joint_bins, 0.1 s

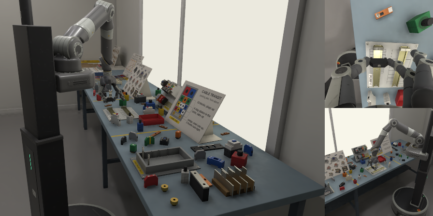R joints -25 55 19 97 -45 38 78, 511 356 92, 6 -2 -100, 93 -36 6, 43, tips 0 -35 175, 30 94 176, 0 31 178, -30 95 177. Torso joints 921. Base. Camera -520 -1282 608, 66 69 -29, 73 -68 3

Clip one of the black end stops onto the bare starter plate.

127 132 127 125 128 127 129 47 128 128 128 128 128 128 128 128 128 128 128 128 128 128 128 128
